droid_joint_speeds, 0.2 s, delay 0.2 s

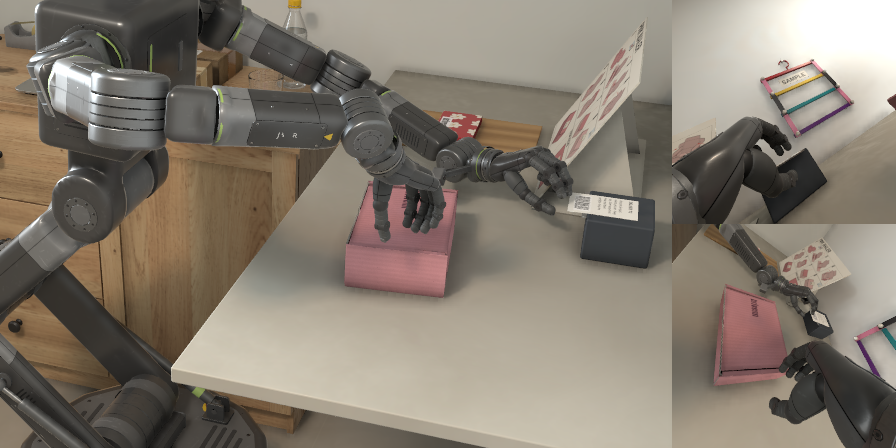R joints 113 49 -114 88 123 -49 -35, 544 -199 972, 0 0 -100, 48 88 0, 39, tips 15 20 124, 21 75 125, 4 74 126, -13 75 121, -27 77 109. L joints 63 25 -73 53 59 24 7, 750 103 915, 77 -45 -45, -39 21 -89, 30, tips 15 -25 124, 24 -69 126, 6 -70 125, -10 -40 66, -21 -39 59. Torso joints 262. Base. Camera 821 -1547 1680, -24 86 -46, 96 28 4

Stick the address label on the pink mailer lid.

[0.00, 0.00, 0.00, 0.00, 0.00, 0.00, 0.00, 0.59, 0.000, 0.000, 0.000, 0.000, 0.000, 0.000, 0.000, 0.000, 0.000, 0.000, 0.000, 0.000, 0.000, 0.000, 0.000, 0.12, -0.17, -0.17, -0.39, -0.13, 0.13, 0.31, 0.69, 0.000, 0.000, 0.000, 0.000, 0.000, 0.000, 0.000, 0.000, 0.000, 0.000, 0.000, 0.000, 0.000, 0.000, 0.000, 0.000, 0.000, 0.000, 0.00]
